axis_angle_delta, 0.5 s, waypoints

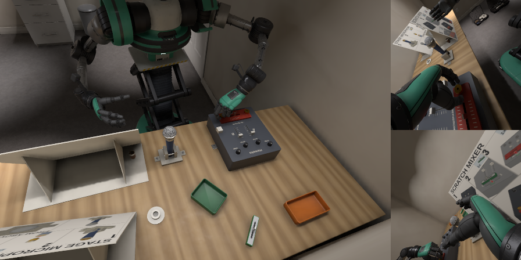R 393 -299 213, 45 88 16, 89 -46 0, 96, tips 15 -12 123, 21 106 124, 4 106 125, -13 107 122, -28 104 102. L 495 100 105, 1 0 -100, -1 100 0, 33, tips 15 -23 124, 24 -71 125, 7 -71 125, -10 -40 66, -21 -39 59. Base. Camera 983 -368 744, -54 36 -76, 48 88 8

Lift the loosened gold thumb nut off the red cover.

right position: 0.0 0.0 0.0
left position: 0.0 0.0 -0.1; rotation: 0.00 0.00 -1.00 61.0; gripper: 2.5; thumb: 0.0 -0.5 0.0; index: 0.0 0.4 0.0; middle: 0.0 0.4 0.0; ring: 0.0 0.0 0.0; little: 0.0 0.0 0.0
base: 0.0 0.0 0.0
